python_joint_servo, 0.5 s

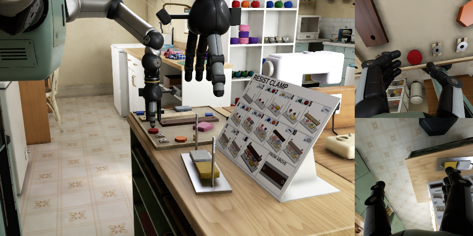R joints 150 56 -139 113 -83 29 46, 455 -369 343, 0 0 -100, 0 100 0, 126, tips 0 -75 145, 23 74 147, 0 74 147, -23 74 147. L joints 97 59 -123 118 -65 -10 -132, 415 316 59, 1 1 -100, -13 -99 -2, 56, tips 0 37 145, 23 -36 147, 0 -36 147, -23 -36 147. Torso joints 814. Base. Camera 289 -1003 461, 16 95 -28, 99 -17 0
right.servo_j([2.613, 0.972, -2.425, 1.975, -1.445, 0.502, 0.795])
right.gripper.move(0.126)
right.move_thumb(0.000, -0.075, 0.145)
right.move_index(0.023, 0.074, 0.147)
right.move_middle(0.000, 0.074, 0.147)
right.move_ring(-0.023, 0.074, 0.147)
left.servo_j([1.686, 1.038, -2.143, 2.068, -1.131, -0.183, -2.300])
left.gripper.move(0.056)
left.move_thumb(0.000, 0.037, 0.145)
left.move_index(0.023, -0.036, 0.147)
left.move_middle(0.000, -0.036, 0.147)
left.move_ring(-0.023, -0.036, 0.147)
torso.move(0.814)
base.move(0.000, 0.000, 0.000)

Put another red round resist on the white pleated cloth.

right.servo_j([2.613, 0.972, -2.425, 1.974, -1.445, 0.502, 0.794])
left.servo_j([1.680, 1.035, -2.144, 2.062, -1.126, -0.186, -2.303])
left.move_ring(-0.023, -0.035, 0.147)
base.move(0.000, 0.000, -0.001)
